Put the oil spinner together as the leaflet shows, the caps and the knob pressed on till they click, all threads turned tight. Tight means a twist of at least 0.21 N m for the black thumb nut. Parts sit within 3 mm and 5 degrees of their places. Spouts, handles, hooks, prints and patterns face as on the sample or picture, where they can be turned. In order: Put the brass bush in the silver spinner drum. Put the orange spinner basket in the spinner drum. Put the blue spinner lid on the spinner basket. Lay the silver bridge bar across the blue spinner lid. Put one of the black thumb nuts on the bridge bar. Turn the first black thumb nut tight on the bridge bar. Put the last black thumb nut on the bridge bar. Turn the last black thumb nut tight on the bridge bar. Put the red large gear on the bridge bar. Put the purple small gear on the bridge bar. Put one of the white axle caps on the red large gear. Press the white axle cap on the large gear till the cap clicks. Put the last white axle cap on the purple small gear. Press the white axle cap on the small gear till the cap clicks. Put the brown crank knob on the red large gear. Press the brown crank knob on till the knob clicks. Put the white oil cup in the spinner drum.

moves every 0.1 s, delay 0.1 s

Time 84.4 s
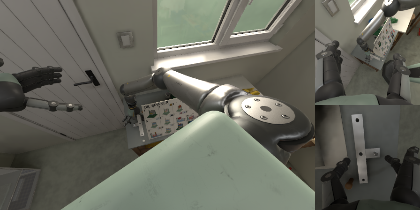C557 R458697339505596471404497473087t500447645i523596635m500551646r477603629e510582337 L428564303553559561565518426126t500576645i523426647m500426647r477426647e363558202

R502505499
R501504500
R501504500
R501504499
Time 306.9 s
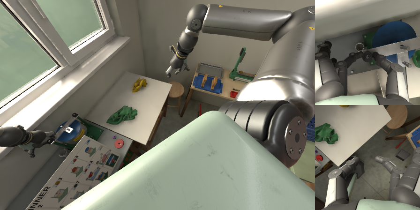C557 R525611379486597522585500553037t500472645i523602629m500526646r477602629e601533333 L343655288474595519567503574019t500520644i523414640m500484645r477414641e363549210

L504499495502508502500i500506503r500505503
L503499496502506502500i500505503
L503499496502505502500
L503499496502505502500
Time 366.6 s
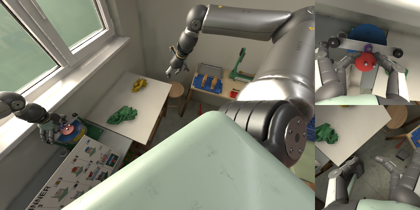C557 R525611379486597522585500553037t500472645i523602629m500526646r477602629e601533333 L355650308475596511523495597030t500525645i523406636m500477647r477406635e368545235

L505494478505466490500r500495496
L504498476505464490500
L503502475504464491500
Re497499502 L502504475503464491500e495506482
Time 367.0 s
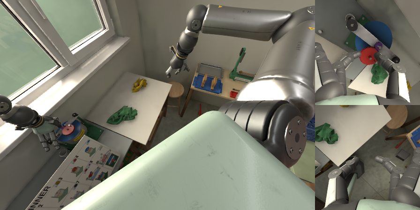C557 R525611379486597522585500553037t500472645i523602629m500526646r477602629e601533333 L357647299484598508473488595031t500526645i523398629m500476647r477398629e365547226

L503506476502464491500e495506483
L503508477502463491500i500500499e496509483
L504511478501463492500e497510486
L505513481500464492500i500499499
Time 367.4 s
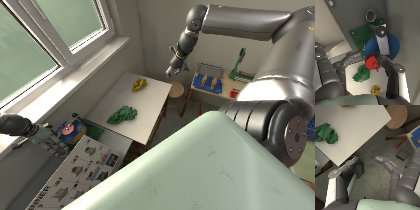C557 R525611379486597522585500553037t500472645i523602629m500526646r477602629e601533333 L359650289493600506425491566031t500526645i523398630m500476647r477397629e363550217

L506516482499463492500
L505517484498463492500
L505518485497464492500
L504519485497464493500
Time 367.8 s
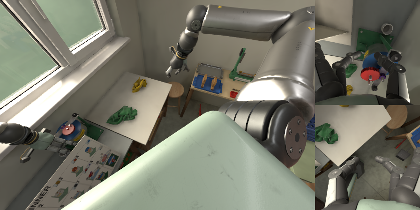C557 R525611379486597522585500553037t500472645i523602629m500526646r477602629e601533334 L361657282503600503401502517031t500526645i523397629m500476647r477397629e363555213

L503519484496463493500
L502518484495463493500
L502518484494463493500
L502518484493464494500e501510500
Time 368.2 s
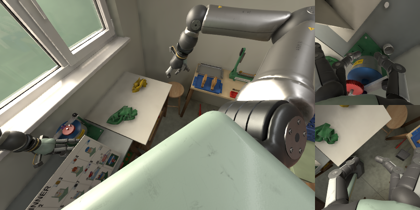C557 R525611379486597522585500553037t500472645i523602629m500526646r477602629e601533334 L363665276512599501408511463031t500526645i523397629m500476647r477397629e363561209

L501519484492464494500
L501518484492464494500
L502518484491465495500
L501517484491466495500
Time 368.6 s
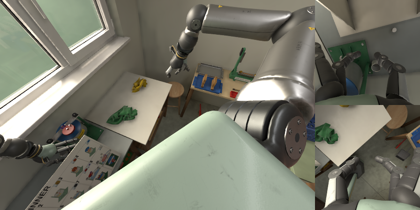C557 R525611379486597522585500553037t500472645i523602629m500526646r477602629e601533333 L363673269521598499442511419031t500526645i523397629m500476647r477397629e364566208

L501515487491471495500
L501512489492477497500
L501508493495485498500
hold
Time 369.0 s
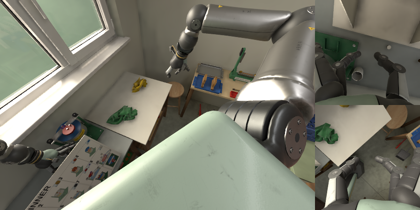C557 R525611380486597522585500553037t500472645i523602629m500526646r477602629e601533334 L364680264528596497483502402031t500526645i523397629m500476647r477397629e365571208

L501500499500499500500
L501499499
Re498494502 L500499499500500500500e502497505
L499501493t500499500m500502500
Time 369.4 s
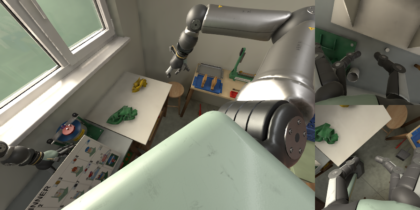C557 R525611379486597522585500553037t500472645i523602629m500526646r477602629e601533334 L364681263529596497488500401031t500526645i523397629m500476647r477397629e365572207

L499506483t500496499i500502502m500507498r500502502
L497512472t500499500i500501500m500501500r500499500
L495515465t500497500i500501501m500505499r500501501
L495520462t500500501i500499499m500497501r500500499
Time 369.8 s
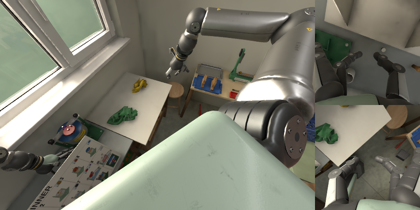C557 R525613379486597522585500553037t500472645i523602629m500526646r477602629e601534334 L363686256530595496488500401025t500524644i523398630m500480646r477398630e365573204

L496523465500499501500
L497523475r500497497
L498521486r500498498
L500515495
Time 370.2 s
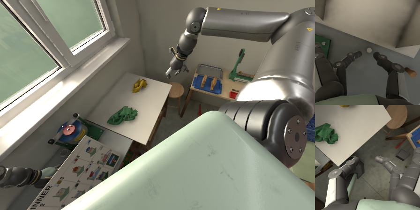C557 R525613380486597522585500553037t500472645i523602629m500526646r477602629e601534334 L361697242529596497489500401028t500524645i523397629m500478646r477401632e366577197

hold
hold
Lr500497498
hold
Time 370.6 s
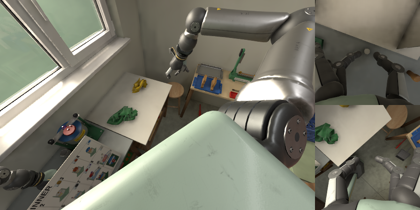C557 R525613380486597522585500553037t500472645i523602629m500526646r477602629e601534334 L361700241529596497489500401028t500524645i523397629m500478647r477402633e367578198

L501501499r500496496
L502503499r500497497
L503504499
L502504499
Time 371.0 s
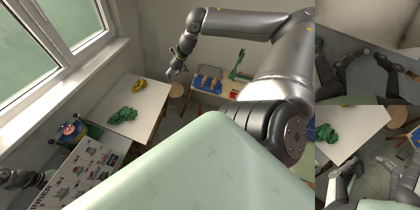C557 R525613380486597522585500553037t500472645i523602629m500526646r477602629e601534334 L361700241529596497489500401028t500524645i523397629m500478647r477399630e367578198

L501504500
L501504500
L501505500
L501505499
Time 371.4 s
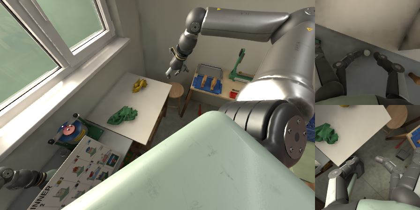C557 R525613380486597522585500553037t500472645i523602629m500526646r477602629e601534334 L362703241529596497489500401028t500524645i523397629m500478647r477398629e367580199

L501504499
L500504499
L500505499
L501505499
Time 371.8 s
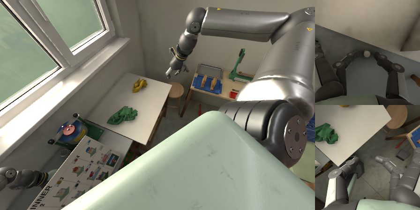C557 R525613380486597522585500553037t500472645i523602629m500526646r477602629e601534334 L362705242529596497489500401028t500524645i523397629m500478647r477398629e368581200

L501504499
L501504499
L501499499
Lt500501500
